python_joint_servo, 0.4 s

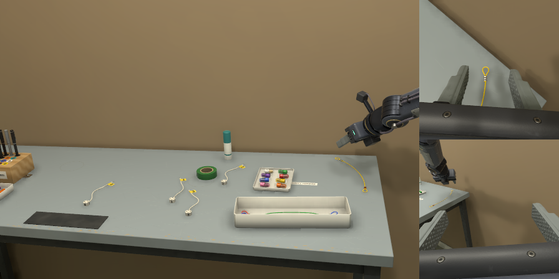R joints 14 17 2 144 106 63 5, 379 -64 216, 54 84 -7, 84 -54 4, 110. L joints -15 67 -81 97 112 13 124, 506 587 75, 35 70 -63, 89 -45 1, 52. Torso joints 521. Base. Camera -822 68 641, 73 58 -36, 60 -80 -7
right.servo_j([0.246, 0.303, 0.037, 2.516, 1.842, 1.092, 0.083])
right.gripper.move(0.110)
left.servo_j([-0.263, 1.167, -1.412, 1.691, 1.956, 0.233, 2.163])
left.gripper.move(0.052)
torso.move(0.521)
base.move(0.000, 0.000, 0.000)

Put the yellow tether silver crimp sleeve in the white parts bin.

left.servo_j([-0.163, 1.280, -1.397, 1.604, 2.069, 0.251, 2.145])
left.gripper.move(0.026)
